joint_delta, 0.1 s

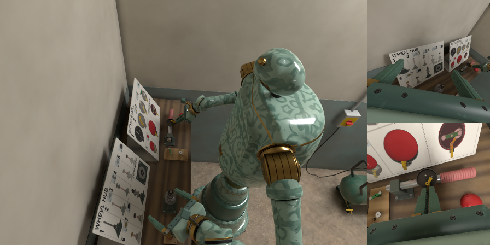R joints -25 29 -3 119 28 -58 -145, 346 -322 87, 64 2 -76, 2 -100 0, 5. L joints -17 56 39 131 -105 73 -40, 385 333 433, 68 -58 -44, -65 -76 0, 110. Torso joints 508. Base. Camera 383 608 1177, -5 -64 -76, -100 -1 8

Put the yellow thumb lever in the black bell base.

R503494497481495518486495 L500500499500499499500500
